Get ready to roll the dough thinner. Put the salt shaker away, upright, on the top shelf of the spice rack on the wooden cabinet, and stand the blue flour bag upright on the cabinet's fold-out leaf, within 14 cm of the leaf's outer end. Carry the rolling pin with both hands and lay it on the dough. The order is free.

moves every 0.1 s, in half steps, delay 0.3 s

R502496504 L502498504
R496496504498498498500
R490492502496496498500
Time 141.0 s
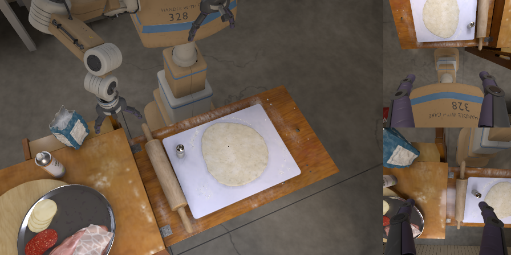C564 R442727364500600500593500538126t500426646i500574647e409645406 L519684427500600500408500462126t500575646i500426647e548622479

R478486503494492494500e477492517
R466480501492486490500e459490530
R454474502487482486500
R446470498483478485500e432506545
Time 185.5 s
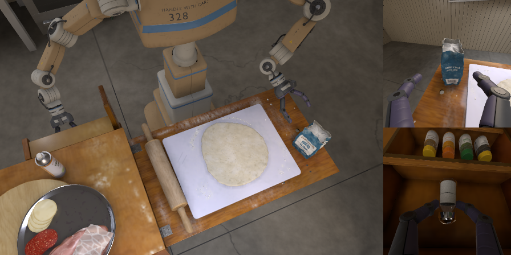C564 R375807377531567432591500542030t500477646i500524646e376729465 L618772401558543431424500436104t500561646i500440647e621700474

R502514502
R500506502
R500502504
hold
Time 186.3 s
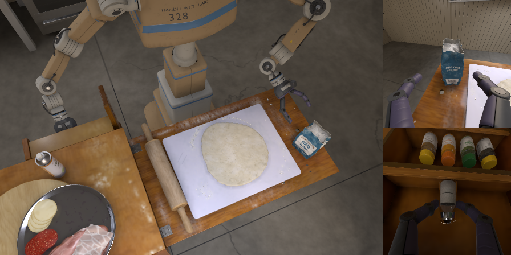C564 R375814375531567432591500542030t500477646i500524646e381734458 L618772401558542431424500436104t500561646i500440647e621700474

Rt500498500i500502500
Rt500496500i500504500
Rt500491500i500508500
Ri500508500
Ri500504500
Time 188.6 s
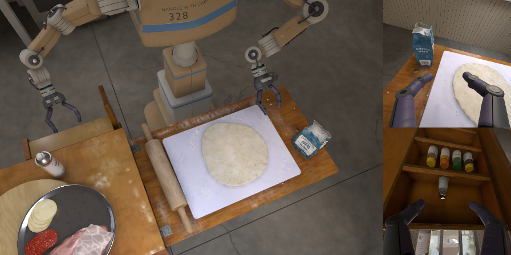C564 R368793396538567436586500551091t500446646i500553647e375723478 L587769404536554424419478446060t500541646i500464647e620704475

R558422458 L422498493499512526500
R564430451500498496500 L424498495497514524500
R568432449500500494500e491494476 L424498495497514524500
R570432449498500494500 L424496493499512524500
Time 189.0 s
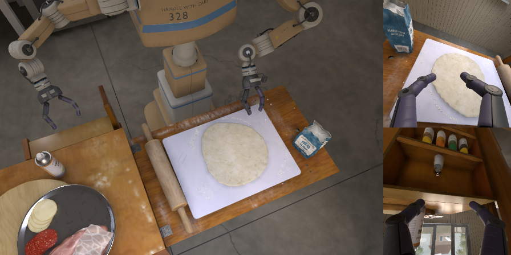C564 R376773391544567440582499558091t500446646i500553647e371716480 L569770402518559421420463454050t500535646i500469646e617712475

R570432449498500494500 L424498497499512524500
R568432449 L426496497499514524500e480518491
R570430447500498496500 L426492499499514526500
R568432449500498494500 L428486501499514524500
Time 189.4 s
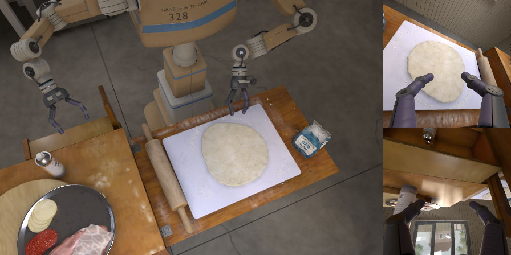C564 R391759379545565440582497558091t500446646i500553647e369715476 L551770400500560420424448461055t500537646i500465647e612715472

R570432449e491478430 L428480503499516524500
R570430449498500496500e495474426 L432476505499518524500
R568430451498500496500 L434472507499516524500
R570430449498500496500 L434470509499516524500
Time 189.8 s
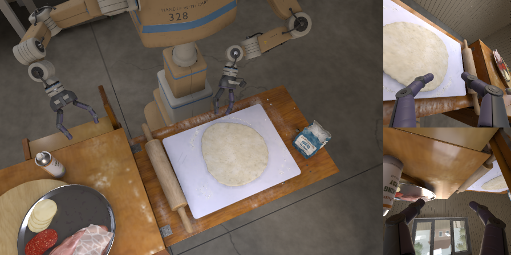C564 R406745367548564440581494558091t500446646i500553647e366712463 L534768399481558421431435469056t500537646i500465647e608719470

R568432449500500494500 L434470511499518524500
R568432451 L434470509499518524500
R568432451500500496500 L434470509499516524500
R568436455 L434470509499516522500
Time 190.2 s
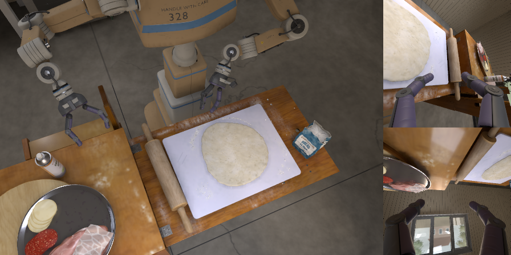C564 R421731355549563439581493558091t500446646i500553647e365703447 L519762400461552424440423477056t500537646i500465647e605720468

R569446467506502500500 L434468509499518522500
R567462481514502503500 L434470509499518524500
R570474493520504507500e553420434 L434470509499516524500
R568488505526506511500e565430433 L436470509499516522500
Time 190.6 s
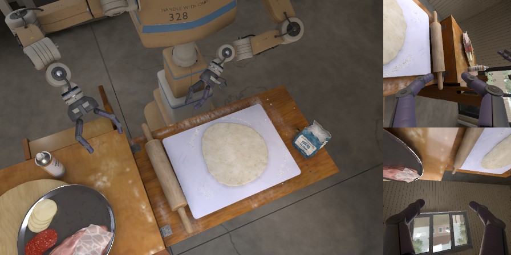C564 R436717344550562440581490558091t500446646i500553647e368685431 L503756402444544430452414485056t500537646i500465647e600721466

R567496513531506513500e578428437 L434470509499516522500
R567498515533506515500 L434470507499516524500
R567498515535508515500 L434470509499516524500
R565498513533508515500 L440474508499516522500
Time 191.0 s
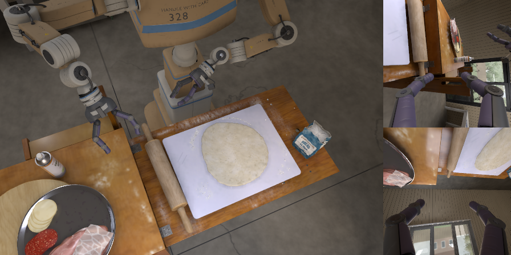C564 R451714343544575451584485553091t500446646i500553647e379667417 L488750403429533438466407490056t500537646i500465647e594723464

R561498514531506513500 L448476508499514518500
R555500514526504511500 L458480508499510514500
R538498510518502509500 L470486505498506510500
R522498507510502506500 L484490505498504506500
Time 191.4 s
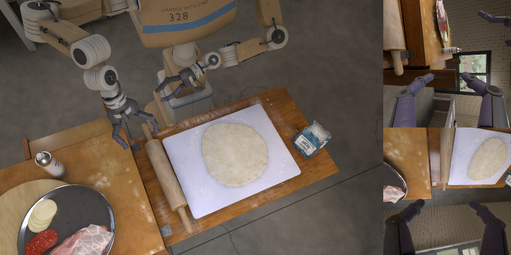C564 R464715346533590470588483544091t500446646i500553647e399653406 L473744404417519447481402494056t500537646i500465647e586726461

R510498506
R504498506502500500500 L498496504
hold
hold
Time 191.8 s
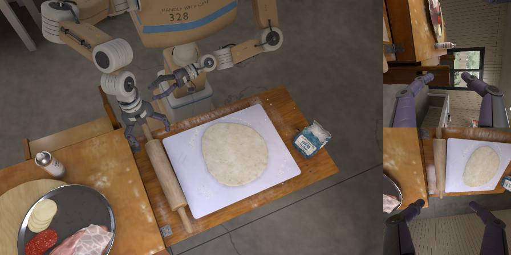C564 R472715347527594481590482539091t500446646i500553647e415649401 L468741405414513451487401495056t500537646i500465647e580727460

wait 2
L504498504
L506500504
L504500504
hold
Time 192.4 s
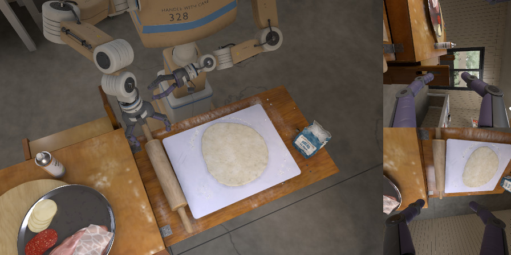C564 R472715347527594481590482539091t500446646i500553647e416649401 L467741405414513451487401495056t500537646i500465647e580727460

hold
hold
R502502506 L502504504
R502510506e504522494 L502512504e498516500
R500520504e506540492 L502520502e498528500
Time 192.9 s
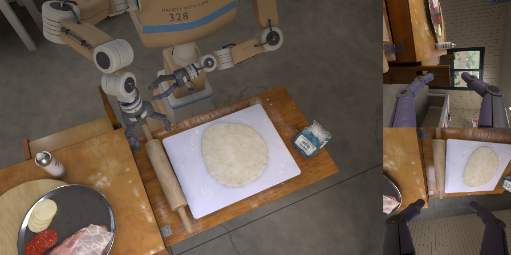C564 R472715347527594481590482539091t500446646i500553647e416649401 L468742405414513451487401495056t500537646i500465647e581727461

R500530504e506550492 L500530502e498536498
R502538504e506554492 L500538504e498540500
R502546504e504560490 L500546504e498546502
R502550504e504562490 L502550504e496548504
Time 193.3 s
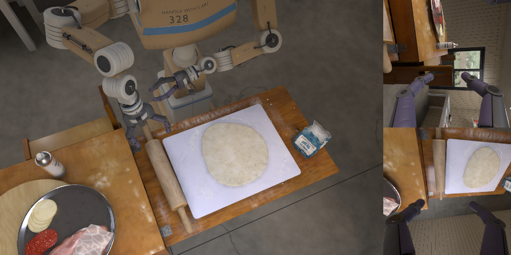C564 R472719347527594481590482539091t500446646i500553647e415653400 L468746405414513451487401495056t500537646i500465647e581731461

R502544504e504554492 L502542504e498544502
R500538504e504550494 L502538502e500540500
R500534504e506546496 L502534502e500538498
R500536504e506548494 L500536504e500540498
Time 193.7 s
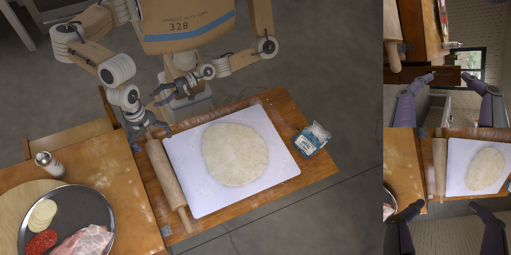C564 R472730347527594481590482539091t500446646i500553647e415666399 L468757405414513451487401495056t500537646i500465647e580741462

R502538504e506550494 L500538504e498542500
R502536504e506546494 L500536504e498540498
R500536506e506546496 L502536502e500540498
R502536504e506548496 L502538502e500542498
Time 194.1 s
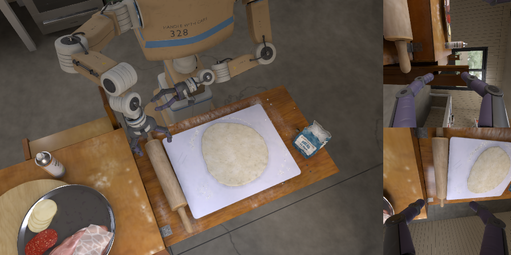C564 R472739347527594481590482539091t500446646i500553647e415677398 L468765405414513451487401495056t500537646i500465647e580750462

R502540504e506548494 L502540504e500542498
R502540504e504548496 L502540504e500542500
R500536504e504544496 L500536502e498540498
R500536504e504542496 L500534502e498540498
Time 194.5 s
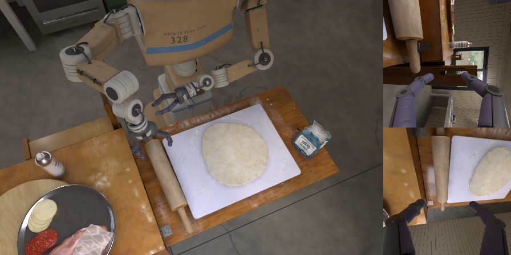C564 R472748347527594481590482539091t500446646i500553647e415687397 L468775405414513451487401495056t500537646i500465647e580760462

R502538504e504542498 L500536504e500542498
R502538504e504542498 L502540504e500542498
R502536504e504542498 L502538502e500542498
R500536504e504540498 L502536502e500542498
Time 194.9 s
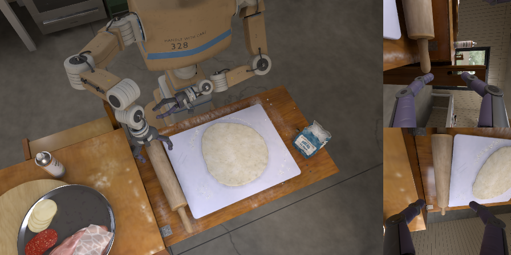C564 R472757347527594481590482539091t500446646i500553647e415697396 L468783405414513451487401495056t500537646i500465647e580769462

R500538504e504542498 L500538504e500542498
R500540504e504544496 L500540504e500544498
R502534504e504542496 L500534502e500542498
R502528504e506536498 L502528502e500540496
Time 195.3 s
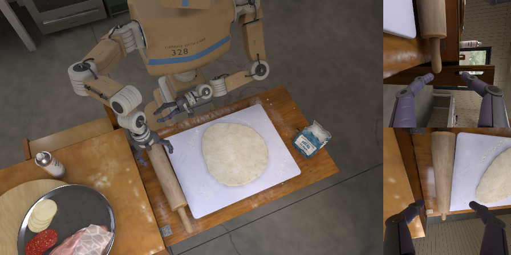C564 R472766347527594481590482539091t500446646i500553647e415706396 L468793405414513451487401495056t500537646i500465647e580779462

R500518504e506526500 L502518504e502530496
R500508504e506514498 L502510504e500516496
L500500502
hold
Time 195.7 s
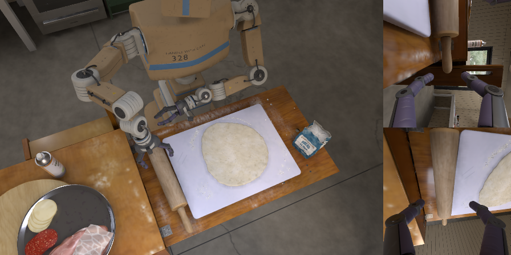C564 R472774347527594481590482539091t500446646i500553647e415715396 L468800405414513451487401495056t500537646i500465647e581788461

hold
hold
hold
hold
Re502480508
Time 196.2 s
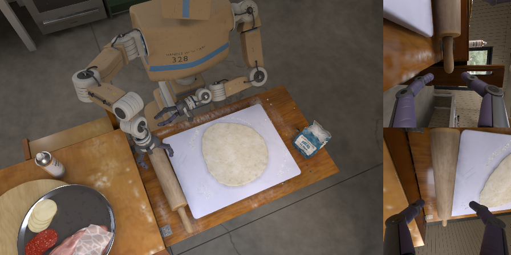C564 R472774348527594481590482539091t500446646i500553647e415716396 L468801405414513451487401495056t500537646i500465647e581790461

Re503466514
Re503466516
Re505468516
Re507468516
Re509470516
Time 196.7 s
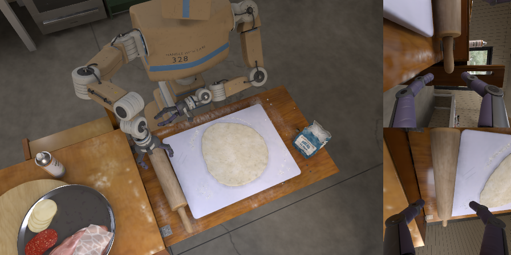C564 R472774347527594481590482539091t500446646i500553647e414712398 L468801405414513451487401495056t500537646i500465647e581790461

hold
Re506490504
hold
hold
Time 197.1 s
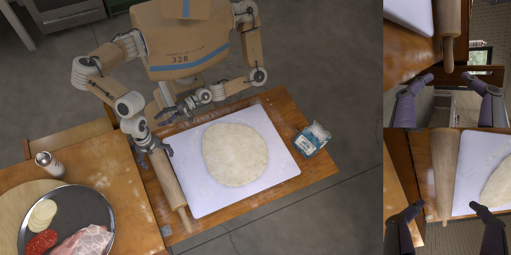C564 R472774347527594481590482539091t500446646i500553647e415705402 L468801405414513451487401495056t500537646i500465647e581790461

hold
R502502502t500503500i500498500 L498498502t500498500i500503500
R502510502t500505500i500495500e502516490 L496496500500500502500t500495500i500505500
R502522502t500502500i500499500e497526484 L492496496i500505500
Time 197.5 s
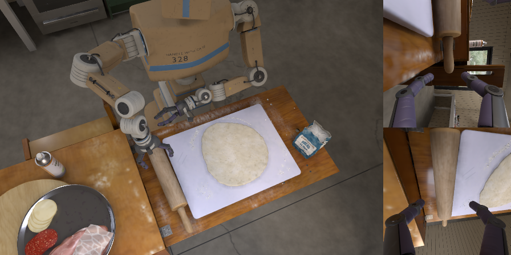C564 R472774348527594481590482539091t500446646i500553647e415703403 L468801405414513451487401495056t500537646i500465647e581790461

R502532502t500504500i500495501 L486498493t500495500i500505500
R504540500t500499500i500501500 L480498491t500496500i500504500
R506548500 L478498489502500502500i500506499
R508552500e501540480 L473498487t500498500i500502500
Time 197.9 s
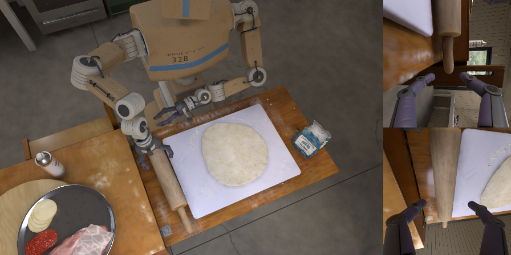C564 R472778347527594481590482539085t500449646i500551647e415706401 L467801404414513451488401495048t500533646i500468647e579790461

R508550498i500501500e503542480 L471500485t500496499i500507498
R510550496e509536482 L471500485t500499500i500499500
R512546496e513528485 L476500489
R514542495e516524487 L480500493
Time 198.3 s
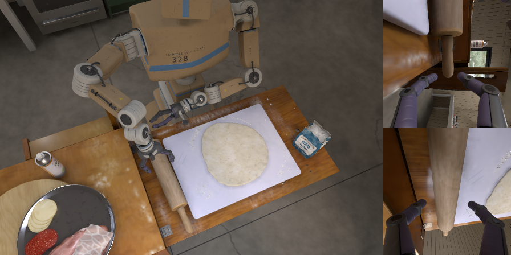C564 R473788347527594481590482539086t500449646i500551647e415713398 L462801401414512451489401494040t500529646i500473646e574789459

R512534496 L484500493
R508522498 L490498494
R506514502 L494498498
hold
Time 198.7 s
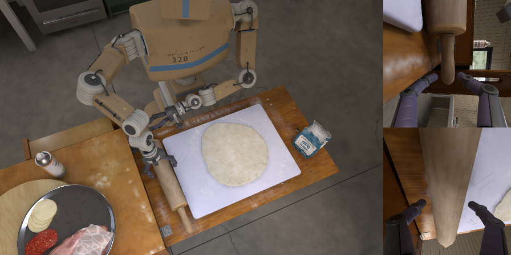C564 R475799345527594482590482539086t500449646i500551647e417719394 L456802398414512451489401494038t500528646i500473646e567789457

L500496504
hold
hold
Rt500505500i500496500 Lt500496500i500504500
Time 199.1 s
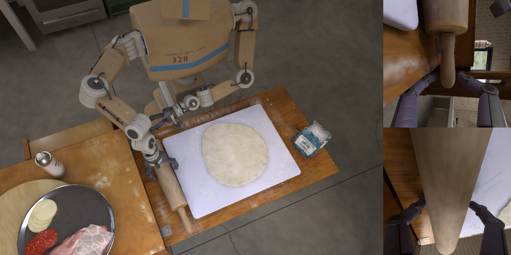C564 R477803344527594481590482539086t500449646i500551647e418721393 L454802397414512451489401494039t500528646i500473646e565788457

hold
Ri500496500 Lt500496500i500504500
Ri500495500 Lt500496500i500504500
Ri500495500 Lt500496500i500504500
Rt500501500i500495500 Lt500496500i500504500
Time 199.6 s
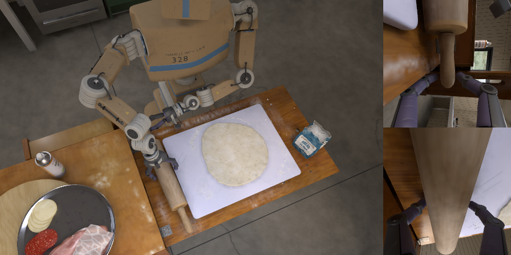C564 R477803344527594481590482539080t500452646i500549647e418721393 L454802397414512451489401494034t500525646i500475646e565788457

Rt500497500i500495500 Lt500501500i500504500
Ri500495500 Li500504500
Ri500495500 Lt500492497i500511496
Ri500495500 Lt500482494i500522491
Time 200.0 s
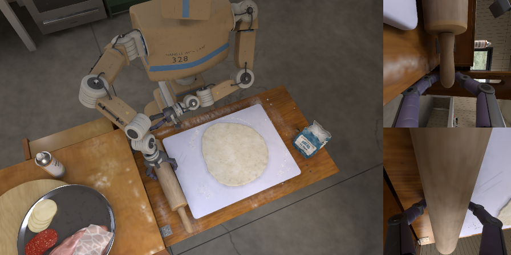C564 R476803344527594481590482539074t500454646i500544647e418721393 L454802397414512451489401494027t500522646i500479646e565788457

Rt500503500i500497500 Lt500475490i500531484
Rt500511499i500486498 Lt500477491
Rt500520498i500473494 Li500531484
Rt500524496i500465490
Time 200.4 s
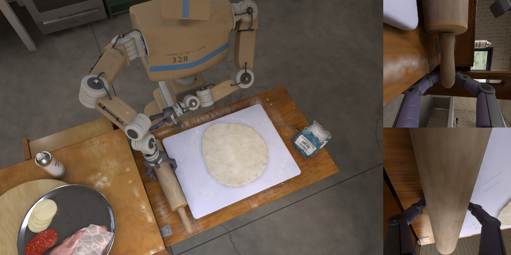C564 R477803344527594481590482539073t500451646i500540647e418721393 L454802397414513451489401494024t500522646i500481646e565788457

hold
Rt500525495i500464489
Rt500525495
hold
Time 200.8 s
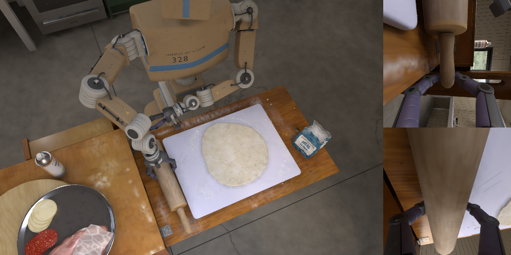C564 R477803344527594481590482539061t500459646i500536646e418721393 L454802397414512451489401494022t500520646i500482646e565788457

hold
R500490502 L502492502
R500482504 L502484502
R502468504 L502470504
R506456506 L504462506
R514448509 L514458509
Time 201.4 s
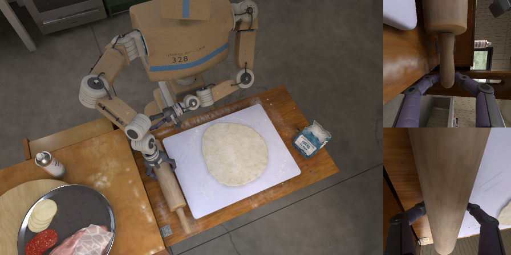C564 R476803344527594481590482539060t500459646i500536646e418721393 L454801397414513451489401494022t500520646i500481646e565788457

R527450515500496500500 L525456513498498500500
R543452520 L539464518
R557462526498496500500 L553474524500498500500
R573476533498496500500 L567486527500496502500
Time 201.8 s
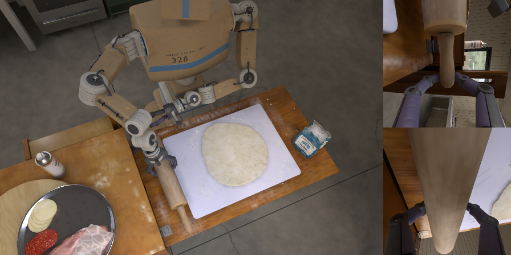C564 R478796345527594481590482539060t500459646i500536647e419718394 L456793398414513451489401494022t500520646i500482646e568786455

R584488539500496500500e562492496 L577494533
R586492539500494500500e566496497 L579498533500496500500
R586492539e570500499 L581500533500496500500
R586492541500496500500e572502503 L581500535500496500500
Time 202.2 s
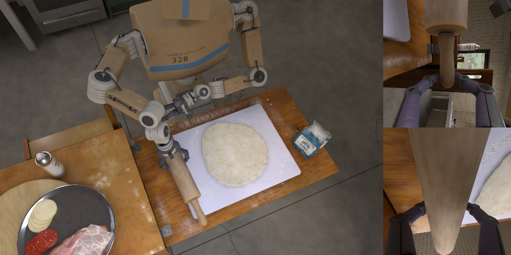C564 R492791350528594482589482542060t500459646i500536647e427714394 L468789402415512449489401494022t500520646i500482646e579786457

R588492541500494498500e576498509 L581500535498496500500
R588494541500494498500e579502513 L579500533498496500500
R588492541498494500500e583506517 L581502533500496500500
R586492539e583508523 L581500533500496500500
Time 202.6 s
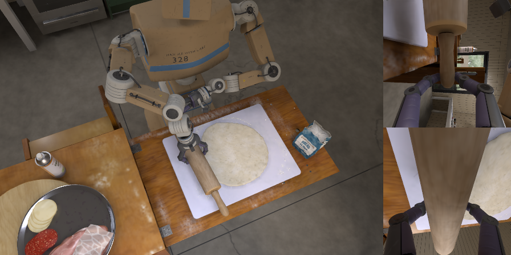C564 R512791358528594483588482544060t500459646i500536647e441714394 L486789410417513446489401493022t500520646i500482646e596787465

R584492539500496498500e583510527 L581500531500496500500
R580496537500494498500e579514531 L575504529500496500500
R569500533e573514533 L567508525
R555506526e561518530 L553514520500498500500
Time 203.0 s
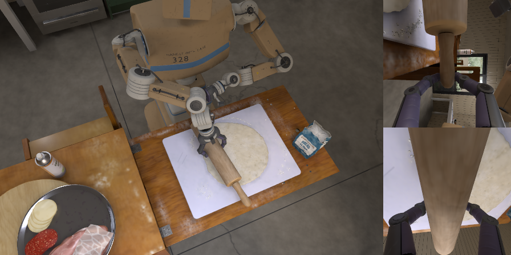C564 R531791366528594484586482547060t500459646i500536647e459714398 L504790417419513443489401493022t500520646i500482646e611785477

R541510520500498498500e549524522 L541520514500496500500
R521516513e531520513 L524524509
R506516508498498500500e516516505 L510524504
R498512502e508512502 L502522500
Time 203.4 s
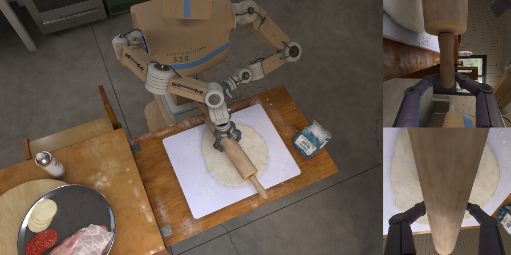C564 R547793373529594485585482549060t500459646i500536647e474718405 L518792422420512442490401493022t500520646i500482646e622781490

R494508500e506512500 L500518498
R492502500e502510498 L500510498
R492498502e502504500 L498504500500500500500
Re502504500 L498504500
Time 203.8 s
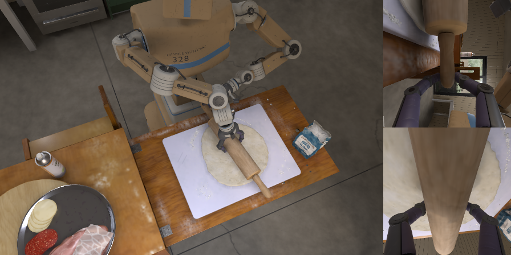C564 R550798374529594485585482550060t500459646i500536647e478721406 L521797423420512441490401493022t500520646i500482646e623781495

hold
R494498500
Lt500477490i500530486
hold
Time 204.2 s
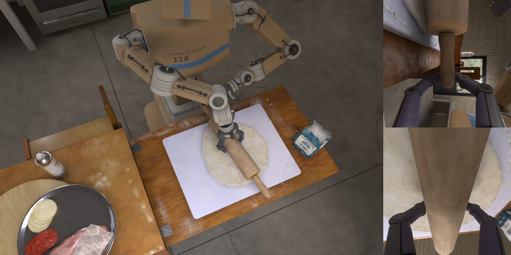C564 R550798374529594484585482550060t500459646i500536647e478722406 L521798423420512441490401493022t500521646i500482646e623782495

R496492502 L498498500500500500500
hold
hold
hold
R496490502 L498498502
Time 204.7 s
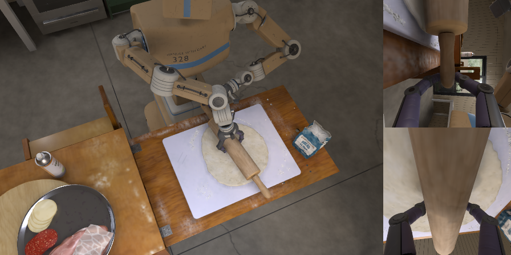C564 R550798374529594484585482550060t500459646i500536647e478722406 L521797423420512441490401493022t500520646i500482646e623782495

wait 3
Rt500524496i500465489 Lt500478490i500529486
R496498502t500511499i500482497 Lt500489496i500515495
Rt500499500i500500501 Lt500501500i500500501
Rt500498500i500503500 Lt500502500i500498500
Rt500496500i500504500 Lt500504500i500496500
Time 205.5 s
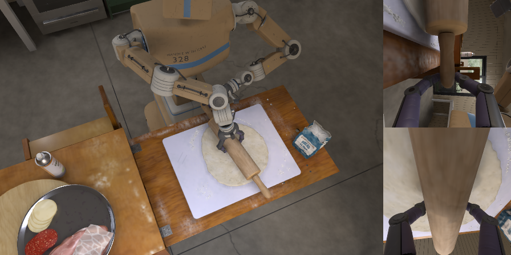C564 R550798374529594484585482550060t500459646i500536647e478722406 L521797423420512441490401493022t500520646i500482646e623782496

Rt500490500i500514499 Lt500511500i500488500
Rt500483500i500520499 Lt500513500i500487500
Rt500489500i500516499 L496496500t500508500i500490500
Rt500496500i500508500
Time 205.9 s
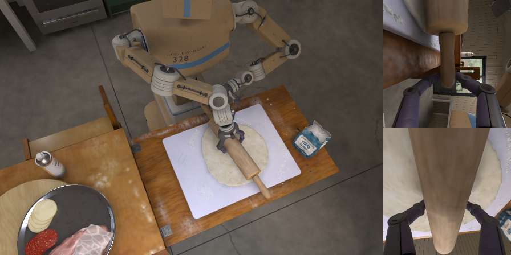C564 R550798374529594484585482550068t500455646i500539647e478722406 L521797423420512441490401493029t500524646i500479646e623782496

Ri500502500 Lt500499500
hold
hold
hold
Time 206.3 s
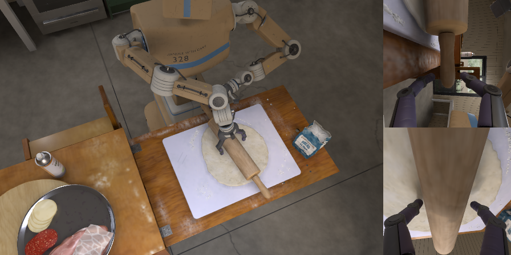C564 R550798374529594484585482550097t500443646i500556647e478722406 L521797423420512441490401493050t500534646i500467646e623782495

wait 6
R494498502 L500500502
R492496502 L502502502
R490486504 L508502506
R486470507 L517498513
R482452509 L525494523
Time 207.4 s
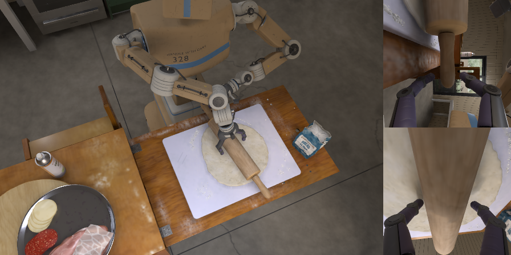C564 R549798374529594484585482550096t500443646i500556647e478722406 L521797423420512441490401493050t500534646i500467646e623782495

R478438511 L533492531
R474430513 L539490534
R475428515502500500500 L541490532
R474432513 L539490530
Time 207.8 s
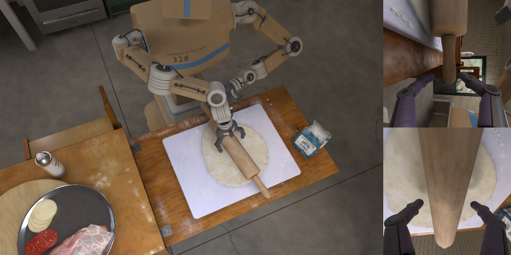C564 R547793375529594484585482550096t500443646i500556647e475718405 L525798426420512441490401493050t500534646i500467646e626780500

R478442511 L533492527
R484456509 L525494521
R486470507 L517496515
R492482502 L506496508
